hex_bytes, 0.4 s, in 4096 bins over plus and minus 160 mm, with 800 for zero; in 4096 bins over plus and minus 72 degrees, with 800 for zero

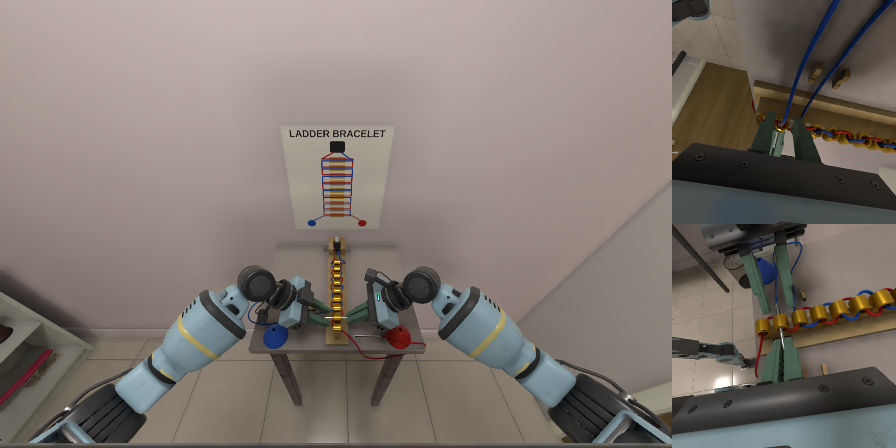R 42 565 292, -71 71 0, 0 1 100, 3. L -29 563 294, 71 71 0, 1 0 100, 25. Base. Head 0 40. Camera 621, 0 64 77, 100 0 0

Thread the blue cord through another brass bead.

6B081269A7FE7F07FFFEF7CF7E96F18047FF816C4B800800800800800
